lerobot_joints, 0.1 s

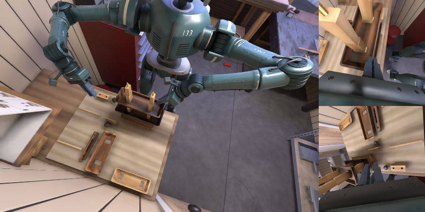R joints 57 74 -51 112 -76 73 37, 433 -266 216, 18 51 -84, -2 -85 -52, 13. L joints 124 41 -127 134 -89 30 -7, 351 43 207, 16 -55 -82, -98 2 -20, 3. Torso joints 467. Base. Camera 682 63 828, -44 -2 -90, -30 95 12
{"right_j1.pos": 57.2, "right_j2.pos": 74.3, "right_j3.pos": -50.5, "right_j4.pos": 112.2, "right_j5.pos": -75.6, "right_j6.pos": 73.5, "right_j7.pos": 37.3, "right_grip.pos": 11, "left_j1.pos": 123.8, "left_j2.pos": 41.4, "left_j3.pos": -127.3, "left_j4.pos": 133.6, "left_j5.pos": -89.0, "left_j6.pos": 29.7, "left_j7.pos": -6.6, "left_grip.pos": 3, "t1.pos": 467.3, "forward.pos": 0.0, "left.pos": 0.0, "turn_left.pos": 0.0}

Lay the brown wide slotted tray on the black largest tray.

{"right_j1.pos": 57.0, "right_j2.pos": 74.3, "right_j3.pos": -50.6, "right_j4.pos": 112.2, "right_j5.pos": -75.6, "right_j6.pos": 73.3, "right_j7.pos": 37.2, "right_grip.pos": 11, "left_j1.pos": 116.9, "left_j2.pos": 42.2, "left_j3.pos": -125.4, "left_j4.pos": 133.0, "left_j5.pos": -96.5, "left_j6.pos": 31.0, "left_j7.pos": -3.4, "left_grip.pos": 0, "t1.pos": 468.4, "forward.pos": 0.1, "left.pos": -0.2, "turn_left.pos": 0.0}
